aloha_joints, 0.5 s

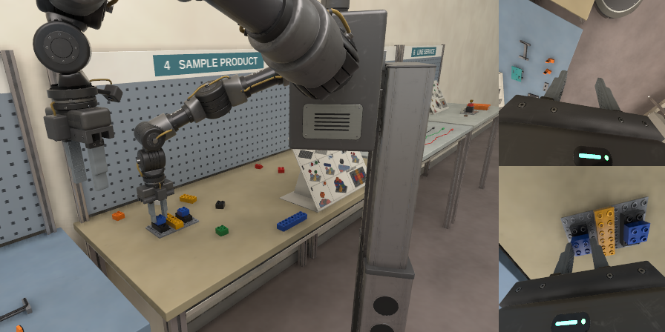R joints 72 -10 -114 32 -64 7 -10, 597 -50 52, 0 0 -100, -54 -84 0, 31. L joints 137 55 -136 117 -74 19 -146, 440 420 380, 0 0 -100, -93 36 0, 54. Torso joints 931. Base. Camera 53 870 575, 22 -92 -32, -97 -23 -3
[2.385, 0.960, -2.372, 2.047, -1.287, 0.338, -2.556, 0.49, 1.265, -0.171, -1.983, 0.566, -1.124, 0.123, -0.170, 0.28, 0.931, 0.000, 0.000, 0.000]

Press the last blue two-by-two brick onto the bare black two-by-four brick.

[2.382, 0.957, -2.372, 2.042, -1.286, 0.339, -2.558, 0.49, 1.238, -0.207, -2.025, 0.472, -1.104, 0.171, -0.202, 0.00, 0.931, 0.000, 0.000, 0.000]
